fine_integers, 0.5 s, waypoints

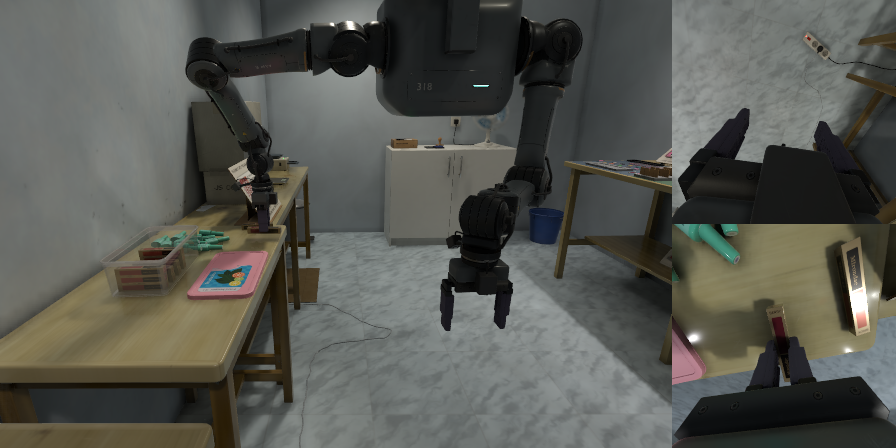R -184 -508 39, 0 -1 -100, -100 9 0, 18. L 390 -37 14, 0 0 -100, 0 -100 0, 94. Base. Camera 1020 -326 408, -96 4 -29, 5 100 -1
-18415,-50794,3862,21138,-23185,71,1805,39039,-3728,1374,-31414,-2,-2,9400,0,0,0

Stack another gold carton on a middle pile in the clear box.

-13149,-55240,11482,21352,-23042,-43,1216,39041,-3766,1377,-31417,-2,-1,9400,0,-2,0
